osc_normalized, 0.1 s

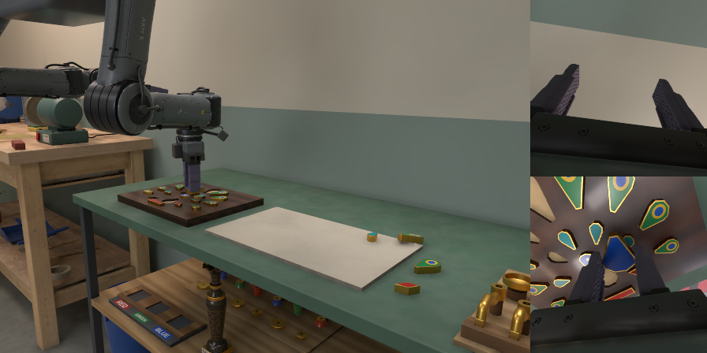R 258 -98 66, 0 -1 -100, -46 -89 0, 39. L 414 246 305, 98 -3 -17, 4 100 4, 94. Base. Camera -459 -899 323, 77 60 -21, 61 -79 1

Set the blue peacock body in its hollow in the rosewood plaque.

[-0.055, 0.090, -0.011, 0.003, 0.000, 0.154, 0.37, 0.000, 0.000, 0.000, 0.000, 0.000, 0.000, -1.00, 0.000, 0.000, 0.000]
